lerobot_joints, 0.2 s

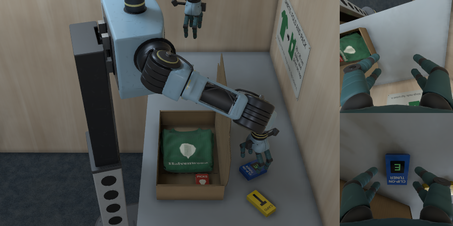R joints 69 31 -118 80 -105 50 -46, 438 -172 59, -1 0 -100, 26 -97 0, 75, tips 19 -46 131, 19 46 131, -19 46 131, -19 -46 131. L joints 104 91 -105 132 -90 90 101, 343 332 358, 0 0 -100, 51 86 0, 69, tips 18 42 131, 19 -42 131, -19 -43 131, -19 43 131. Torso joints 894. Base. Camera -129 -1113 1222, 19 73 -66, 97 -26 -1
{"right_j1.pos": 69.0, "right_j2.pos": 30.6, "right_j3.pos": -117.8, "right_j4.pos": 79.9, "right_j5.pos": -104.9, "right_j6.pos": 50.3, "right_j7.pos": -45.8, "right_grip.pos": 67, "right_thumb_x.pos": 18.7, "right_thumb_y.pos": -45.9, "right_thumb_z.pos": 130.8, "right_index_x.pos": 18.6, "right_index_y.pos": 45.7, "right_index_z.pos": 130.9, "right_middle_x.pos": -18.6, "right_middle_y.pos": 45.8, "right_middle_z.pos": 131.0, "right_ring_x.pos": -18.6, "right_ring_y.pos": -45.6, "right_ring_z.pos": 131.0, "left_j1.pos": 104.2, "left_j2.pos": 90.9, "left_j3.pos": -104.6, "left_j4.pos": 132.4, "left_j5.pos": -90.4, "left_j6.pos": 89.9, "left_j7.pos": 101.0, "left_grip.pos": 61, "left_thumb_x.pos": 18.2, "left_thumb_y.pos": 42.4, "left_thumb_z.pos": 130.8, "left_index_x.pos": 18.6, "left_index_y.pos": -42.4, "left_index_z.pos": 131.3, "left_middle_x.pos": -18.6, "left_middle_y.pos": -42.6, "left_middle_z.pos": 131.0, "left_ring_x.pos": -18.6, "left_ring_y.pos": 42.5, "left_ring_z.pos": 131.2, "t1.pos": 893.9, "forward.pos": 0.0, "left.pos": 0.0, "turn_left.pos": 0.0}

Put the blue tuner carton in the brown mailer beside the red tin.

{"right_j1.pos": 66.8, "right_j2.pos": 29.3, "right_j3.pos": -117.9, "right_j4.pos": 76.7, "right_j5.pos": -105.6, "right_j6.pos": 48.2, "right_j7.pos": -45.9, "right_grip.pos": 68, "right_thumb_x.pos": 18.7, "right_thumb_y.pos": -46.1, "right_thumb_z.pos": 130.8, "right_index_x.pos": 18.6, "right_index_y.pos": 45.4, "right_index_z.pos": 130.9, "right_middle_x.pos": -18.6, "right_middle_y.pos": 45.7, "right_middle_z.pos": 131.0, "right_ring_x.pos": -18.6, "right_ring_y.pos": -45.2, "right_ring_z.pos": 130.9, "left_j1.pos": 104.2, "left_j2.pos": 90.9, "left_j3.pos": -104.6, "left_j4.pos": 132.3, "left_j5.pos": -90.4, "left_j6.pos": 89.9, "left_j7.pos": 100.9, "left_grip.pos": 61, "left_thumb_x.pos": 18.2, "left_thumb_y.pos": 41.7, "left_thumb_z.pos": 130.8, "left_index_x.pos": 18.6, "left_index_y.pos": -42.3, "left_index_z.pos": 131.3, "left_middle_x.pos": -18.6, "left_middle_y.pos": -42.2, "left_middle_z.pos": 131.0, "left_ring_x.pos": -18.6, "left_ring_y.pos": 42.9, "left_ring_z.pos": 131.2, "t1.pos": 893.9, "forward.pos": 0.0, "left.pos": 0.0, "turn_left.pos": 0.0}
